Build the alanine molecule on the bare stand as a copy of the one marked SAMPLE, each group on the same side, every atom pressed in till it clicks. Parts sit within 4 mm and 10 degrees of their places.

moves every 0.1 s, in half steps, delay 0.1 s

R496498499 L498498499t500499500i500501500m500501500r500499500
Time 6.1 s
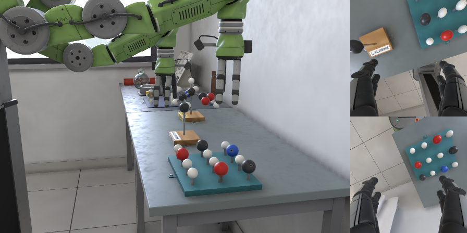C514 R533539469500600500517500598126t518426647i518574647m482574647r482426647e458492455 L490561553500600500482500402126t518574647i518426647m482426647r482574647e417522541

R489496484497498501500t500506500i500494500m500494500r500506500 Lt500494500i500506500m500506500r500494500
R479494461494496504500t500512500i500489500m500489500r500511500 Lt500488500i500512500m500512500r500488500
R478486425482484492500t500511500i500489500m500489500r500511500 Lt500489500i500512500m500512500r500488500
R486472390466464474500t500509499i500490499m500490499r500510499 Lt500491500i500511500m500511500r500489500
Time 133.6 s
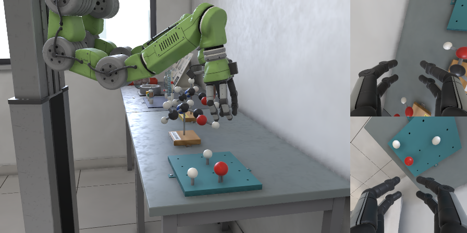C514 R532555479520598493542498591033t519475646i518524646m482525646r482476646e454529503 L548549595553584493421547461047t518531646i518469646m482469646r482531646e445529609

hold
hold
hold
hold
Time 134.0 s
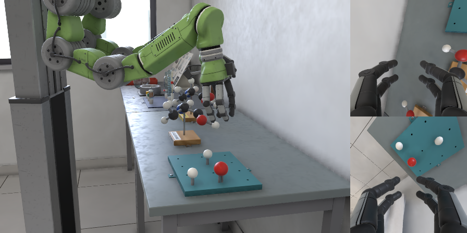C514 R531555478519598493543498590033t519475646i518524646m482525646r482476646e453529503 L548549594553584492420547462047t518531646i518469646m482469646r482531646e445529609

hold
hold
R493506515
R489514526497504501500
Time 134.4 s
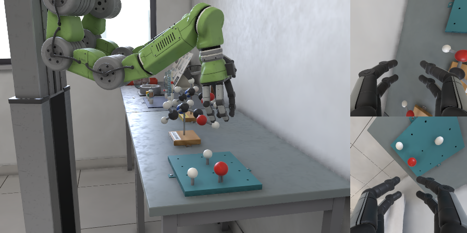C514 R531556479519598493543498590033t519475646i518524646m482525646r482476646e453530503 L548549594553584492420547462047t518531646i518469646m482469646r482531646e445529609

R485520539495512503500
R482526549491518501500
R475538568485528495500
R470548583477536488500
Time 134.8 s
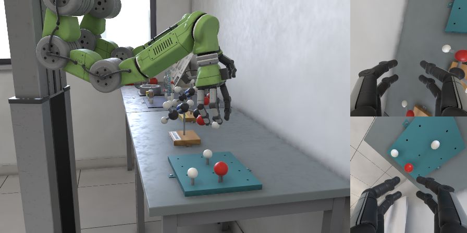C514 R527562489518597484555503583033t519475646i518524646m482525646r482476646e447534509 L548549594553584492420547462047t518531646i518469646m482469646r482531646e445529609

R468552591469536479500
R468556591464528469500
R467560588465514459500
R468564584466498455500
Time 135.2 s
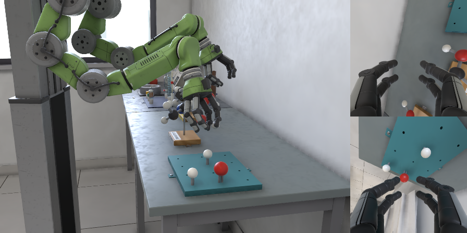C514 R521574508532584457572508569033t519475646i518524646m482525646r482476646e430545515 L548549594553584492420547462047t518531646i518469646m482469646r482531646e446529609

R475570576472482457500
R482574566479476461500
R494564542489480475500
R503548518496490488500
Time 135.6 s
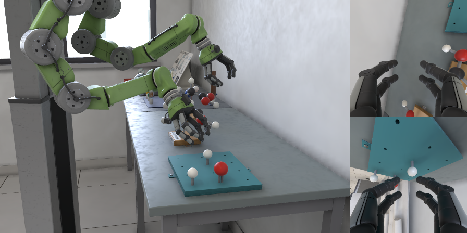C514 R518588521558565450564501577033t519475646i518524646m482525646r482476646e418550510 L548549594553584492420547462047t518531646i518469646m482469646r482531646e446529609

R508530503
R508518496503500499500
R504510495
R501504496502502501500
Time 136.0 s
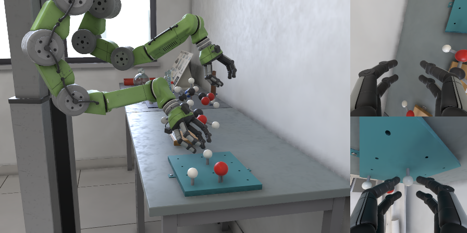C514 R520593521559564451564500577033t519475646i518524646m482525646r482476646e418551511 L548549594553584492420547462047t518531646i518469646m482469646r482531646e446529609

hold
hold
R498500499
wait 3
R504506495t500505500i500495500m500495500r500505500
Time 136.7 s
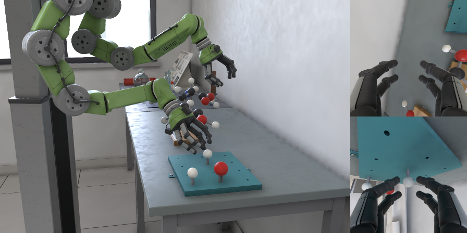C514 R520593521559564451564500577033t519475646i518524646m482525646r482476646e418551511 L548549594553584492420547462047t518531646i518469646m482469646r482531646e446529609

R510512489
R513516485i500495500m500495500
R513518485t500505500i500495500m500495500r500505500
R513514487i500495500m500495500r500505500
